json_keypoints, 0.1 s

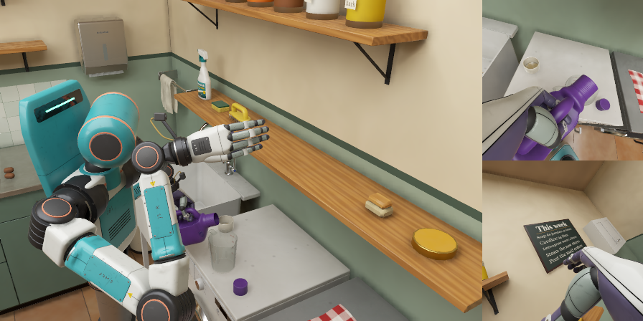R 435 -12 842, 52 85 -8, 79 -44 43, 93, tips 15 -10 122, 21 103 119, 4 105 123, -13 105 119, -28 101 98. L 84 440 232, 38 -65 -65, -32 -76 57, 0, tips 16 -51 115, 24 -49 118, 6 -36 107, -12 -32 98, -21 -41 100. Camera 665 -872 1202, -24 86 -44, 96 27 0
{"right": {"points": [372.7, -114.6, 851.6, 389.9, 12.5, 817.5, 479.4, -37.0, 865.9], "thumb": [14.8, -9.7, 122.0], "index": [21.3, 103.4, 119.1], "middle": [3.9, 105.1, 122.9], "ring": [-12.6, 105.4, 119.5], "little": [-28.4, 101.5, 98.4]}, "left": {"points": [38.4, 518.7, 310.2, 81.3, 432.7, 237.7, 87.6, 447.8, 226.2], "thumb": [15.7, -51.3, 114.6], "index": [24.2, -49.4, 118.4], "middle": [6.5, -36.5, 106.5], "ring": [-12.0, -32.4, 97.7], "little": [-20.5, -40.9, 99.7]}}

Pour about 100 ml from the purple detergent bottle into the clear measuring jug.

{"right": {"points": [372.8, -116.3, 851.4, 390.0, 10.8, 817.5, 479.5, -38.8, 865.8]}, "left": {"points": [39.8, 518.1, 317.0, 80.1, 433.0, 241.9, 86.1, 448.3, 230.5], "thumb": [15.5, -62.7, 108.3], "index": [20.5, -39.6, 113.5], "middle": [10.1, -26.5, 93.2], "ring": [-14.2, -24.7, 87.7], "little": [-16.4, -34.3, 94.6]}}
